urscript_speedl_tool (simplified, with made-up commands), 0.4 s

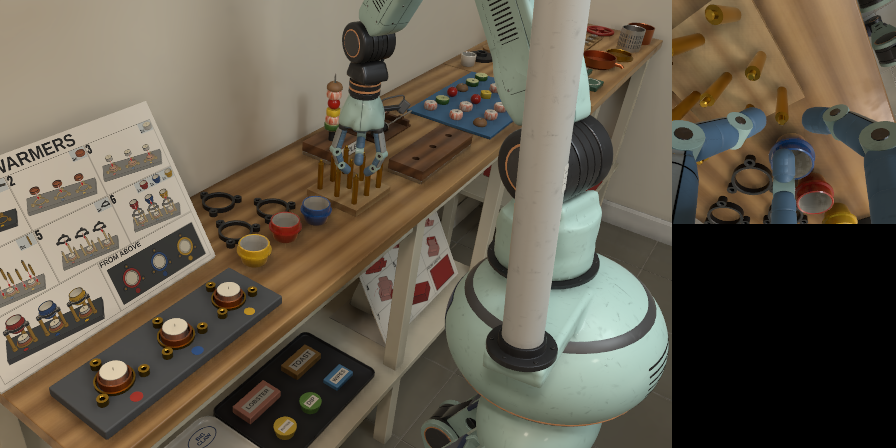R 80 629 1160, 0 100 -1, -11 -1 -99, 31, tips 0 -24 147, 21 12 147, -20 12 147. Base. Camera 737, 3 55 83, 100 -6 0

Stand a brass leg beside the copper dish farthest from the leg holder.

speedl(in_tool([0.001, -0.002, 0.023, 0.00, 0.00, 0.00]), a=5)
rq_move(221)
set_thumb([0.000, 0.012, -0.005])
set_index([-0.014, -0.007, -0.008])
set_middle([0.016, -0.009, -0.007])
set_base([0.000, 0.000, 0.000])
